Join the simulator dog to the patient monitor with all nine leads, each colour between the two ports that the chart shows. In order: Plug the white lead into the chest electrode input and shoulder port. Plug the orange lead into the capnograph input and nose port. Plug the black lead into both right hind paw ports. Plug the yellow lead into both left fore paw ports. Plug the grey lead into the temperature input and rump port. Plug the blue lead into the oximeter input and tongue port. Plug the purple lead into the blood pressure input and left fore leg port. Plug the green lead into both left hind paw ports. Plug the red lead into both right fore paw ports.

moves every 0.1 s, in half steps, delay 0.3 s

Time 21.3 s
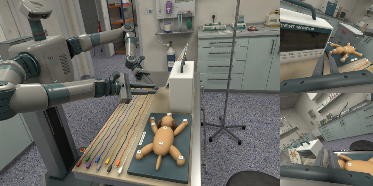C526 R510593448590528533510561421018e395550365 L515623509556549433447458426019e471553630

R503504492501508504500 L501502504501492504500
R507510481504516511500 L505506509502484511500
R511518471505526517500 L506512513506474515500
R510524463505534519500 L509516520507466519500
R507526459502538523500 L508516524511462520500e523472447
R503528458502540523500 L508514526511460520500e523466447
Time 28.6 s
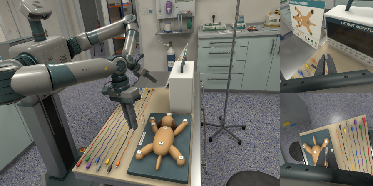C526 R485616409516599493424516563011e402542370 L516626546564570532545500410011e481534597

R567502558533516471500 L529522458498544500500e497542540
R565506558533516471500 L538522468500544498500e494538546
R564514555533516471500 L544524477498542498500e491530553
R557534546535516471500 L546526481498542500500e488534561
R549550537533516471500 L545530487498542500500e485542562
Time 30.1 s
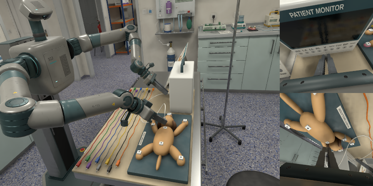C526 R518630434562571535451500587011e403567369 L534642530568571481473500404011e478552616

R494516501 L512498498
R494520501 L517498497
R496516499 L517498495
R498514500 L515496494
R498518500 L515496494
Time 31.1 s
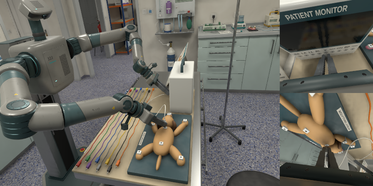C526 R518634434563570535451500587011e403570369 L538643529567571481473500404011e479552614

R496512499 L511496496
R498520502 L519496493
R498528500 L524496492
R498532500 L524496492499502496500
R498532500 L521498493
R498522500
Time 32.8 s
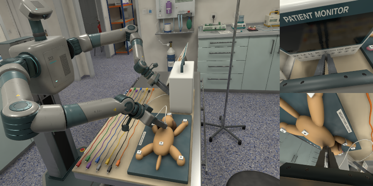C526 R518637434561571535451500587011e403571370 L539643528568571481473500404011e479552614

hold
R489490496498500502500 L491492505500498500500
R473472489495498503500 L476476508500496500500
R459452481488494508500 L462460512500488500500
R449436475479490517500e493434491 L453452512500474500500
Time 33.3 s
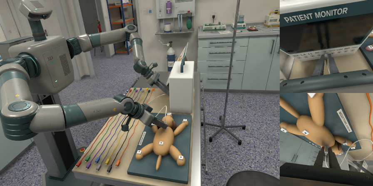C526 R518636434562570535451500587018e403571370 L539643528568571480473500404018e479552614

R451428476470486523500 L455448513500464500500e511474461
R457422479467484529500 L458448511502458500500
R463418481465484529500 L463442512502458500500
R464414484465484529500 L464442510502456500500
R457418489465482529500 L465440512500456500500
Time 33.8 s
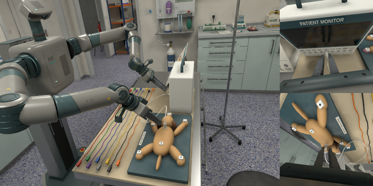C526 R510626429554579529447506584018e400560367 L531635530570571489486499401018e479548613

R446424493465482529500 L465440516500456498500
R432442497465482529500 L463448524502456500500
R421462501465484529500e523440530 L461462536502456500500
R412484503464484530500e522452528 L460478546502456500500
R408500505464484530500e524462528 L461494552500458500500
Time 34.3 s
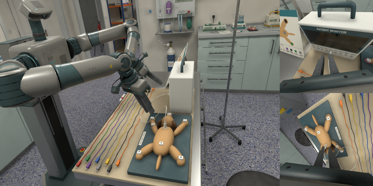C526 R501608426533594512434514574018e406543372 L524622533570571513519499402018e481541603

R411518501464484530500e528474529 L462508554500458500500
R418536494465484529500e530486527 L466520557500456500500e505512485
R430552484467484529500e537500531 L469528554502456500500e506502479
R443564476467484529500 L473536552502456500500e506504479
R458572471467484529500 L478540549502458500500e507520485
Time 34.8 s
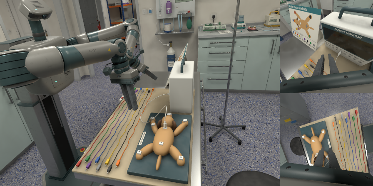C526 R482605426513599489422517560018e410532378 L515618543562571535549499413018e482540598

R469578468465484529500 L484546546500458500500e507526485
R477580466465484529500 L489552543500458500500e507524483
R479580466465484527500 L493554539500458500500e506520475
R480580464467482527500 L496556534500458500500
R480580464467482527500 L497558530500458500500
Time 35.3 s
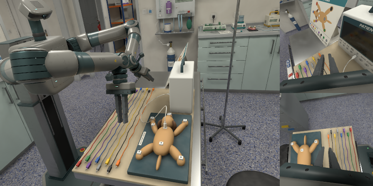C526 R471620420495593463412513546018e419534385 L510627554547571553575500434018e483543595

R481576466469484525500 L499556528500460500500
R485570471472486520500 L501554529500466500500
R488556476480490513500 L500544522500476500500
R489538482 L499530516
R491518490 L497516508
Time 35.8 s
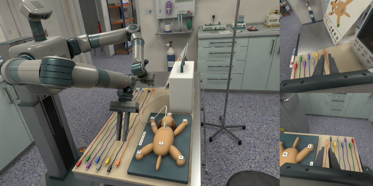C526 R467638412483578439405503531018e430545395 L509640562527570566593500462018e485550591

R495506495500500500500
L498500502
hold
hold
hold
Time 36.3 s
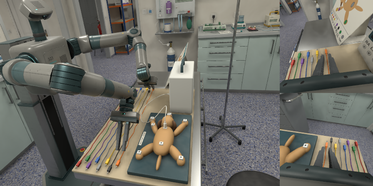C526 R465647408481571432404500527018e434552398 L510647565519570568596500473018e485556591

R490514466e489504484 L510512536
R480528436e479510470 L519526566
R478536436e479518470 L519536568
R486534461 L509534540
R494522485 L501522516
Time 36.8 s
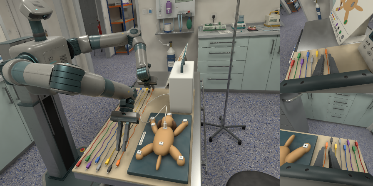C526 R465647408481571432404500527018e433552398 L510647565519570568596500472018e485556593

R497510493
L500500502
hold
R498498502 L498498500
hold
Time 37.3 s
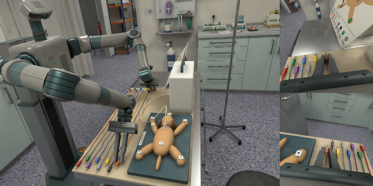C526 R462654398481571432404500527018e430555393 L513654576519570568596500472018e484559599

hold
hold
L496498497
hold
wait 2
R498498500500500500482 L498498502498500500482
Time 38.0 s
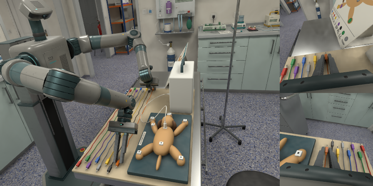C526 R462654398481571432404500527018e430555393 L513654576519570568596500472018e484559599

hold
hold
L500498500
hold
hold
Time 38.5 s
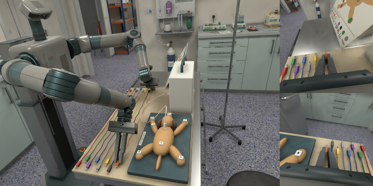C526 R462654398481571432404500527011e430555393 L513654575519571568596500472011e484559599

hold
R499474504502500498500 L497478495500502500500
R501446508505502497500 L493456491500506500500
R502414512514508488500 L492434487500516500500
R499394516521512481500 L491426484502528500500e495444507
R501384516528514476500e434424446 L493424483502536500500
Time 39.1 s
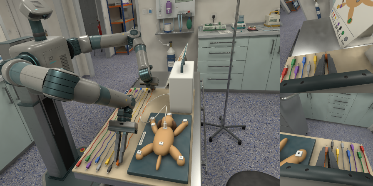C526 R463652398481571433404500527011e430554393 L513652575520571567596500472011e484558599

R503380517530516477500e429424450 L493424481502538500500
R507378519530516477500 L494426473500538500500
R510382526533516475500 L494434464500540500500
R524390539533516475500 L496442453500540500500
R540402551533516475500 L496452442500540500500
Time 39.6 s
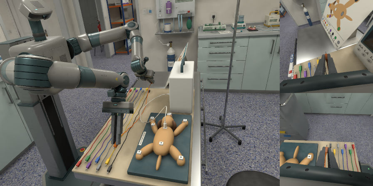C526 R463628402488585449407509537011e418539383 L512636571535571561587500450011e482546602

R559428569531516475500e497476506 L499466435500538500500
R574454579531516475500e516490515 L500482429500538500500
R583478587533516475500e527504519 L501496425500540500500
R584492589533514473500e530516517 L501504425500540500500
R584498589533514471500 L501508425500540500500
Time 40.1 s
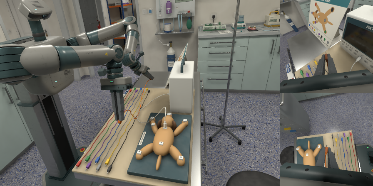C526 R472606413500596472415515551011e407529377 L511625559552571547567500426011e481537602

R584498591533516471500 L499510425498540500500
R586498592533516473500 L499510423498540500500
R588498590533516473500e532530518 L501510425498540500500
R588500590533514473500e533532520 L504512426500540500500
R586502590533514471500e533536520 L506512426500540500500
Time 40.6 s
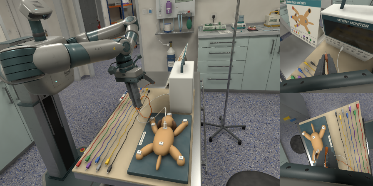C526 R491605433518598496426516565011e413531381 L512627542564571529541500409011e482536594

R584510589533516471500e533544520 L512514427500540500500
R581520585533516471500 L518516430498540500500
R571548573533516471500 L530522440498542500500
R557576558533516473500 L543526452498542500500e502540537
R542600540531516473500 L554532467500540500500e501548553
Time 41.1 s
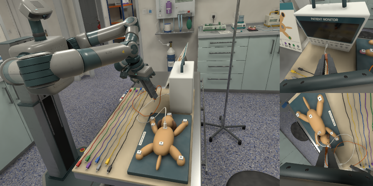C526 R511606453537591517437512577011e420538385 L514630525570571509512501401011e483537589

R530608525531514473500 L556536479498538500500e499544557
R525594518526510478500 L549538488498532500500e497536542
R524570516519508483500 L536538494498524500500e497542540
R520542514 L519532497500514500500e499544528
R514524511 L512520502e499542516
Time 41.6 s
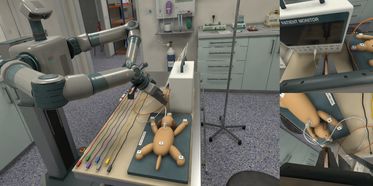C526 R523624463557576531449503586011e423556385 L525637515569571487481501402011e484544595

R507510507
hold
hold
L498498500
hold
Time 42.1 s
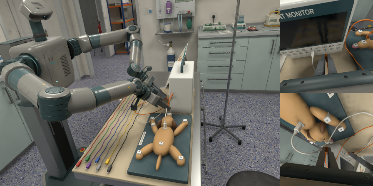C526 R527632466562571534451500587011e423568386 L529643515568571481473500404011e483552601

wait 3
L498498502
hold
hold
R496506499 L506498499
R496514499 L514498498
R498520500 L519498497
R498518502 L517498495
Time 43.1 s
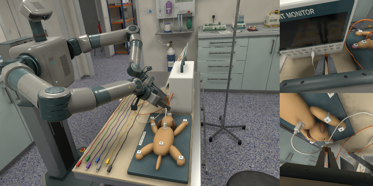C526 R527632466562571534451500587011e423568386 L529643515568571481473500404011e483552601

R498516502 L515498494
R496514501 L513498496
R496512499 L511498498
hold
hold
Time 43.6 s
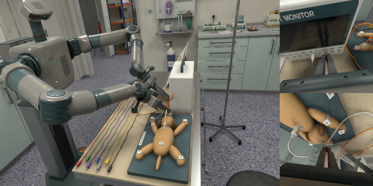C526 R527636466562570535451500587011e423571386 L532643514567571481473500404011e483552600

hold
hold
R498512500 L511498496
R498520500 L519496493
R498526500 L522496492
R498530500 L524498492
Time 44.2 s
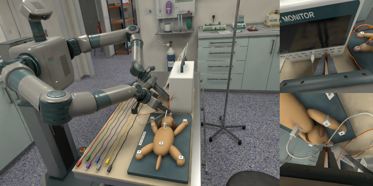C526 R527637466562570535451500587011e423572386 L533643514567571481473500404011e483552600

R498530500
R498526502
R498512502e507492507 L509496497
R498502500e509486508 L502496498
R498498500 L498496500
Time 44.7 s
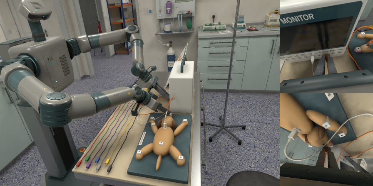C526 R527639466563569535451501587011e423574387 L535643513567572482473501404011e483552599

R498494500 L494496501
R498492500
hold
hold
hold
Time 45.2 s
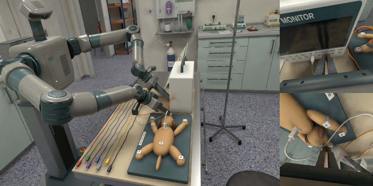C526 R527639466562571535451500587011e424572387 L535643513568571481473500404011e484551599

R498492500500500498510 L494496499500500500510
R496492499500500498507 L494496499500500500507
R496494499
hold
R496498499 L498498502
R481480491498500502500 L485484506500498500500
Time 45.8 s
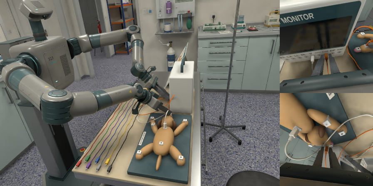C526 R527638466562571535451500587021e424571387 L534643513568571481473500404018e483551599

R465458482493498505500 L468466511500494500500
R448430473484492513500 L455450513498482500500
R440410472474486520500 L451444514500468500500
R444396472467484527500e505376507 L453442514500460500500
R449390475465482529500e512376522 L455440513502456500500
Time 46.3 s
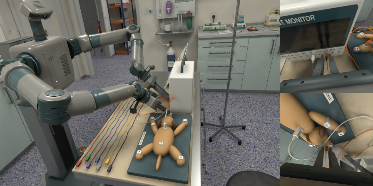C526 R525635464561572534451501587018e422569385 L532641514568571482474500403018e483550600

R448392471464482530500 L460436511500456500500
R438404461464484530500 L463434512500456500500
R422428448464484530500 L462440522502456500500
R409454438465484529500 L458448533502456498500
R403478429467482529500e478450496 L456464545502456498500
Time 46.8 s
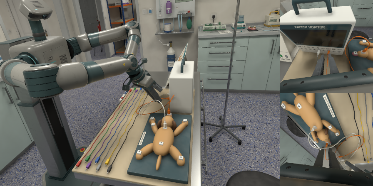C526 R513613458544587521440511579018e422544385 L522627517570571501502499400018e484543593

R401494424466482531500e479460494 L456482555502456500500
R400500422464484530500 L457496562500456500500e502502490
R399504424464484530500 L458508566500456500500e500494488
R399506424464484530500 L460516566502458500500e499484484
R402512422464484530500 L463518565502458500500e497480481
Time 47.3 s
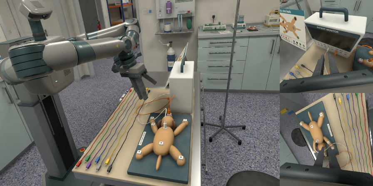C526 R494603443523597501428516567018e417530385 L513618524566571524535500406018e484539586

R408526422465484529500 L467524561502456500500e499486484
R416544423465484529500 L472532560500456500500e502506490
R431566429464482530500 L476540559500456500500e505524497
R444584436462482530500 L480548556500456500500
R459598442463484528500 L485554552500458500500
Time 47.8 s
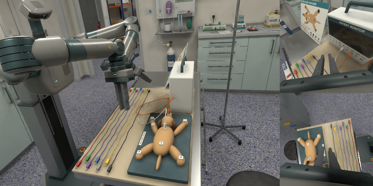C526 R473606426503597476417516553018e412525382 L505621539555571545563500423018e484536583

R468606448465484529500 L490558547500458500500
R474608451465484529500 L495562542500458500500
R475606453467484527500 L498564536500458500500
R478592460472486522500e550564539 L501560531500464500500
R481576466479488515500 L500554526500472500500
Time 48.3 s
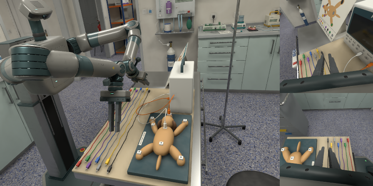C526 R461625411488586450408509538018e419533385 L501632551537571560585500448018e485543584

R488550478487492508500 L499538520500484500500
R490530486 L498524514
R495512495 L499510506
hold
hold
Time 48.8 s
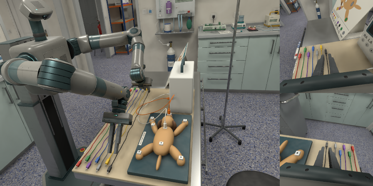C526 R457645402481571432404500527018e429547392 L501645557520570568596500472018e486555585

hold
R488514465 L510514536
R478528436500502500500 L519526566
R478538436 L517536568500498500500e495512544
R486534463 L509532540e498516524
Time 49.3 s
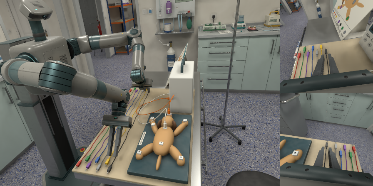C526 R457647401481571432404500527018e429548392 L501647558520571568596500472018e486556585

R494522485 L503522517e499512504
hold
hold
hold
hold
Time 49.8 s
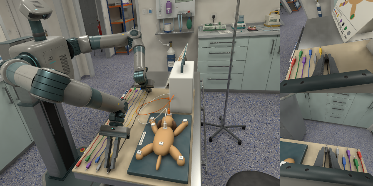C526 R454654391480571432404500528018e424552387 L504654569519571568596500473018e485558593

R498498502500500500482 L498498500500500500482
hold
hold
hold
hold
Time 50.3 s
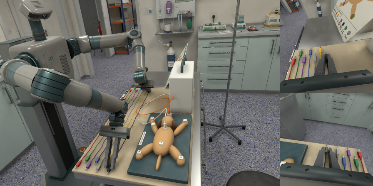C526 R454654391480571432404500528018e424552387 L504654568519571568596500473011e485558593

hold
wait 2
R499472504502500498500 L498478498
R501442506505502495500 L497456495500504500500
R502408511514506490500e460434471 L495428491500516500500
R500390512521510483500e444422462 L491414490500526500500
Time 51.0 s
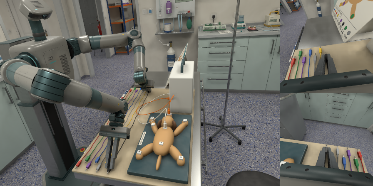C526 R454654391480571432404500528011e424552387 L504654568519571568596500473011e485558593

R500378514526514480500 L493402491500534500500
R500374514528516478500 L494400489500536500500
R502374514528516478500 L496400489500538500500
R504374513528514478500 L496400489502536500500
R504372513528514478500e418446468 L496400489502536500500e477426527
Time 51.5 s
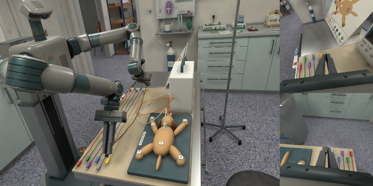C526 R454632394485581443406506534011e414538380 L504637566530571564590500457011e484548596

R506372513528514476500e421452474 L494400489500536500500e473426530
R523376510528514476500e434460481 L496400485500538500500
R546386504528514476500e457474489 L501402480500538498500
R578412495528514476500e486488498 L515410470500538498500
R604442485530514477500e511502504 L528422456500536500500
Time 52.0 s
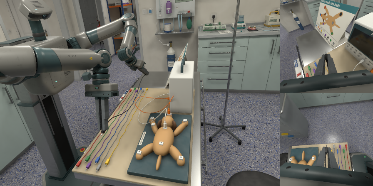C526 R456604396496593465413514547011e394525370 L503615563547571552574500433011e479531603

R621472478531514475500e527516507 L542444442500536500500
R630488473529516474500 L552468434500538500500
R631498471529516472500 L554500430500538500500
R632498474529516472500 L553528436500538498500
R632500474529514472500e552538517 L541558450500538498500
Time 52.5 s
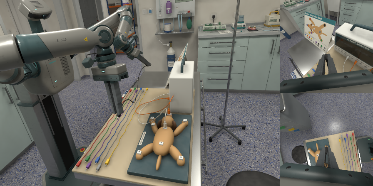C526 R476589394509599488421515560011e390522369 L508597554560571536552500414011e473518609

R630506473529514472500e559538522 L528578466498540498500
R624526476527516472500 L515592482498540500500
R611550480527516472500 L507598493498540500500
R585582488527516472500 L507600497498538500500
R556606493529516474500 L511598496498538500500e501592555
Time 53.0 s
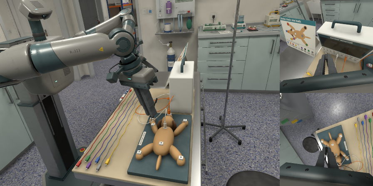C526 R506589388527596509431513572011e401530373 L519607542569570518524501403011e475524607

R529622497529514474500 L526590492500538500500e497586554
R514626502529514474500 L542580489500538500500e494572548
R511626508529514474500 L557568485498538500500e491564541
R514622513528514476500 L563560484498536500500e489562539
R519602517523512482500 L552550491498528500500e492548525
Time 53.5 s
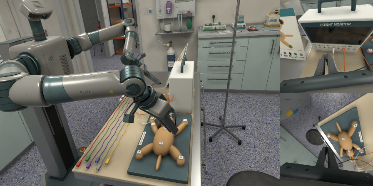C526 R522606386545586523442508581011e405547371 L522627540571570499498500400011e476541617

R523578518516508487500e510568510 L537542496498518500500
R522546516e520540516 L518528499
R514524513503502496500 L508516499
R505512509 L502508500
hold
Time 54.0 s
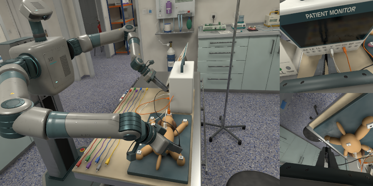C526 R527632388561572534451500587011e401567368 L535641537568571481473500404011e474552624

hold
hold
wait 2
R497506504 L506498499
R497514504 L512500498
R497518504 L517500497
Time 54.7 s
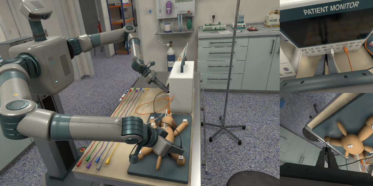C526 R528635389561571534451500587011e403569369 L535643537568570481473500404011e475553623

R500516502500500498500 L517498497
R500514502 L515498494
R498512502 L515496496
R498512502
hold
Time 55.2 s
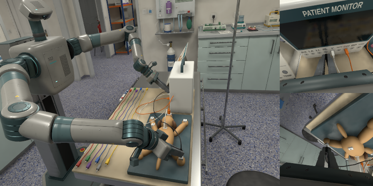C526 R528638389562571534451500587011e403571370 L538643537568571481473500404011e475553622

L504498499
R498504502
hold
R498504502 L504498499
R498512500 L511498496
R498520500 L519496493
R498526500 L522496492
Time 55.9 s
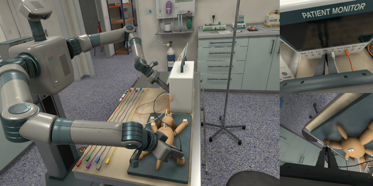C526 R528639389562570534451500587011e403573370 L540643536568571481473500404011e476553621

R500532500 L524496492
hold
hold
R498512502 L509496497
R498504502 L502496498
